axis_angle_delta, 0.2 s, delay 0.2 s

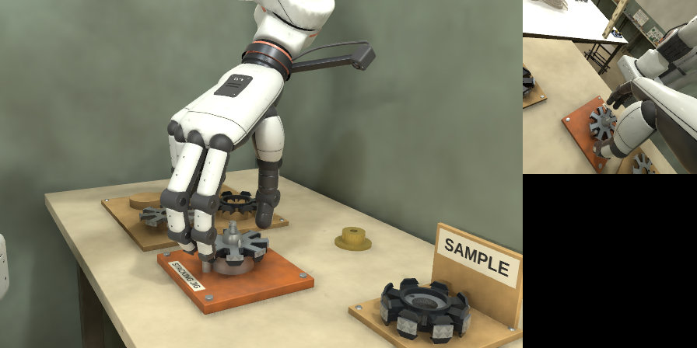R 437 193 63, -2 1 -100, -73 -69 1, 96, tips 22 7 176, 34 125 178, 9 125 178, -14 58 90, -31 56 84. Camera 374 -414 290, 15 95 -26, 99 -15 2

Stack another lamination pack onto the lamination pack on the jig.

position: -1.5 3.1 3.5; rotation: 0.12 -0.05 0.99 1.5; gripper: 9.6; thumb: 0.0 0.0 0.0; index: 0.0 0.0 0.0; middle: 0.0 -0.1 0.0; ring: 0.0 0.0 0.4; little: 0.0 0.0 0.0
